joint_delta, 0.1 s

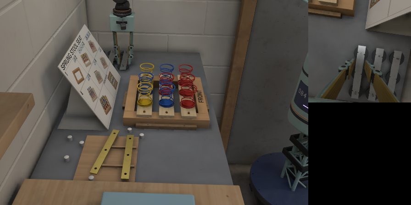R joints 32 61 68 0 52 -105, 867 -516 882, 0 1 -100, 96 -29 0, 42. Torso joints 171. Base. Camera 1137 931 1575, -24 -80 -55, -96 28 2

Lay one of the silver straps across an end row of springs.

R500497506499491501460 B500500500
